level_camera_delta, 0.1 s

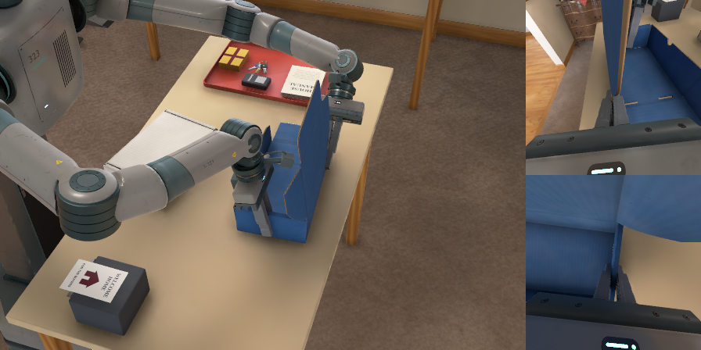R 2 1079 934, 21 98 -6, -28 0 -96, 11. L 145 1070 1134, -24 57 -79, -96 0 29, 3. Base. Camera 1106, -1 70 71, 100 1 0

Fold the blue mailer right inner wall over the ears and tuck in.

R515495498491501472496 L495502497501503500497 B500500500
